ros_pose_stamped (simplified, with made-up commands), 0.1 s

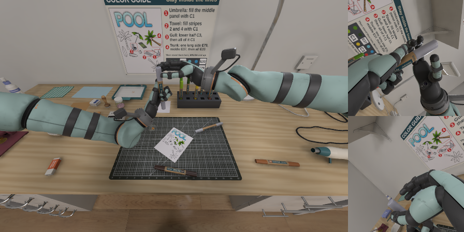R 597 32 295, -27 96 0, 96 27 0, 32, tips 12 17 104, 19 61 106, 5 61 105. L 581 -7 244, -4 -90 43, -100 0 -10, 0, tips 54 -81 66, 20 -39 49, 4 -38 45. Base. Head 0 23. Camera 276 0 430, 72 0 -69, 0 -100 0
right_pose: {position: {x: 0.5971, y: 0.0316, z: 0.2950}, orientation: {x: -0.425, y: -0.563, z: -0.429, w: 0.564}}
right_gripper: {position: 0.0318}
right_thumb: {thumb_x: 0.0125, thumb_y: 0.0168, thumb_z: 0.1043}
right_index: {index_x: 0.0195, index_y: 0.0612, index_z: 0.1057}
right_middle: {middle_x: 0.0052, middle_y: 0.0611, middle_z: 0.1050}
left_pose: {position: {x: 0.5815, y: -0.0065, z: 0.2438}, orientation: {x: 0.347, y: -0.405, z: 0.616, w: 0.580}}
left_gripper: {position: 0.0000}
left_thumb: {thumb_x: 0.0536, thumb_y: -0.0810, thumb_z: 0.0660}
left_index: {index_x: 0.0196, index_y: -0.0385, index_z: 0.0490}
left_middle: {middle_x: 0.0045, middle_y: -0.0376, middle_z: 0.0449}
base: {forward: 0.0000, left: 0.0000, turn_left: 0.000}
head: {pan: 0.001, tilt: 0.400}

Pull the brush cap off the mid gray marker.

right_pose: {position: {x: 0.5957, y: 0.0327, z: 0.2941}, orientation: {x: -0.418, y: -0.572, z: -0.419, w: 0.568}}
right_gripper: {position: 0.0320}
right_thumb: {thumb_x: 0.0126, thumb_y: 0.0163, thumb_z: 0.1043}
right_middle: {middle_x: 0.0050, middle_y: 0.0611, middle_z: 0.1055}
left_pose: {position: {x: 0.5813, y: -0.0061, z: 0.2440}, orientation: {x: 0.347, y: -0.405, z: 0.616, w: 0.580}}
left_thumb: {thumb_x: 0.0537, thumb_y: -0.0805, thumb_z: 0.0668}
left_index: {index_x: 0.0195, index_y: -0.0418, index_z: 0.0471}
left_middle: {middle_x: 0.0043, middle_y: -0.0422, middle_z: 0.0431}
base: {forward: 0.0000, left: 0.0001, turn_left: 0.000}
